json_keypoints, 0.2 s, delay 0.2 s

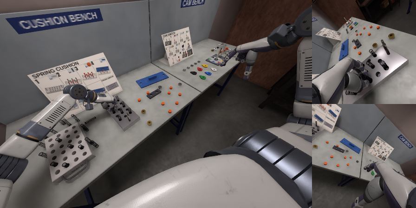R 352 -516 337, 0 0 -100, 100 0 0, 96, tips 15 -12 123, 23 106 124, 6 106 125, -10 41 66, -21 39 60. L 601 52 68, 0 0 -100, -25 97 0, 8, tips 14 -36 124, 24 -60 125, 6 -58 125, -10 -43 56, -22 -42 51. Base. Camera 120 -32 587, 59 -27 -76, -41 -91 0
{"right": {"points": [352.1, -515.7, 457.5, 294.1, -515.7, 337.4, 410.1, -515.7, 337.5], "thumb": [15.1, -12.3, 123.0], "index": [23.2, 105.5, 124.3], "middle": [5.9, 106.3, 125.3], "ring": [-10.4, 40.6, 66.5], "little": [-21.1, 38.5, 59.9]}, "left": {"points": [600.5, 51.9, 188.3, 597.0, 65.8, 68.3, 604.0, 38.7, 68.3], "thumb": [13.9, -35.9, 124.4], "index": [23.7, -59.6, 125.0], "middle": [6.0, -58.3, 124.7], "ring": [-10.5, -43.2, 55.6], "little": [-21.9, -41.6, 50.7]}, "base": [0.0, 0.0, 0.000]}

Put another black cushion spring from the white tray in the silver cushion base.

{"right": {"points": [352.4, -515.8, 457.4, 294.4, -515.8, 337.4, 410.4, -515.8, 337.4], "thumb": [14.9, -12.0, 123.1], "index": [23.1, 105.7, 124.2], "middle": [6.0, 106.3, 125.3], "ring": [-10.5, 40.9, 66.7], "little": [-20.7, 38.5, 59.7]}, "left": {"points": [600.8, 51.8, 188.3, 595.8, 70.3, 68.4, 605.1, 34.1, 68.2], "thumb": [14.0, -29.9, 124.3], "index": [24.1, -65.2, 125.2], "middle": [6.0, -63.6, 124.6], "ring": [-10.2, -42.9, 55.6], "little": [-21.4, -41.6, 50.7]}, "base": [0.0, 0.1, 0.000]}
